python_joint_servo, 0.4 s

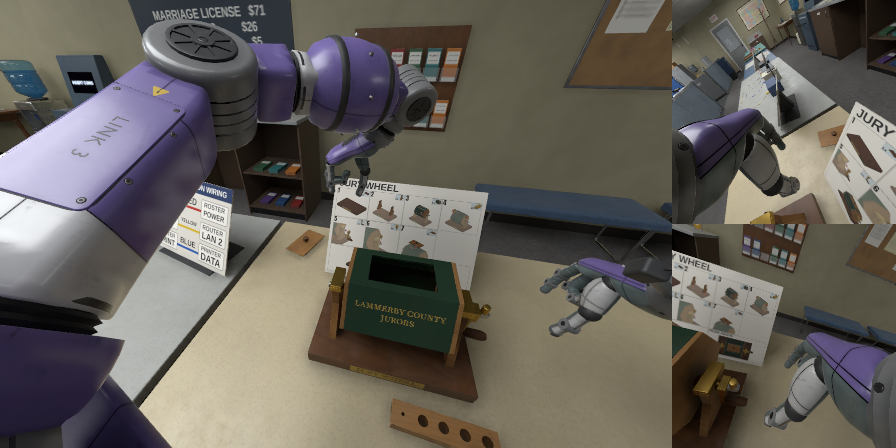R joints 67 41 -29 115 -132 88 -133, 532 -154 1021, 0 26 -97, 100 2 0, 48, tips 15 4 125, 15 91 125, 6 44 74, -10 41 66. L joints 139 24 -119 67 92 -110 139, 580 258 1112, 6 2 -100, 27 -96 0, 30, tips 15 -16 124, 15 -78 126, 6 -44 74, -10 -40 66. Torso joints 447. Base. Head 29 35. Camera 156 43 1349, 71 40 -57, 49 -87 0
right.servo_j([1.178, 0.714, -0.508, 2.015, -2.297, 1.542, -2.327])
right.gripper.move(0.048)
right.move_thumb(0.015, 0.004, 0.125)
right.move_index(0.015, 0.091, 0.125)
right.move_middle(0.006, 0.044, 0.074)
right.move_ring(-0.010, 0.041, 0.066)
left.servo_j([2.432, 0.416, -2.084, 1.168, 1.606, -1.922, 2.430])
left.gripper.move(0.030)
left.move_thumb(0.015, -0.016, 0.124)
left.move_index(0.015, -0.078, 0.126)
left.move_middle(0.006, -0.044, 0.074)
left.move_ring(-0.010, -0.040, 0.066)
torso.move(0.447)
base.move(0.000, 0.000, 0.000)
head.move(0.515, 0.613)

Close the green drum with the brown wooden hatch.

right.move_ring(-0.010, 0.041, 0.065)
left.servo_j([2.429, 0.437, -2.086, 1.200, 1.589, -1.894, 2.453])
left.move_thumb(0.015, -0.015, 0.124)
left.move_index(0.015, -0.077, 0.125)
head.move(0.524, 0.613)
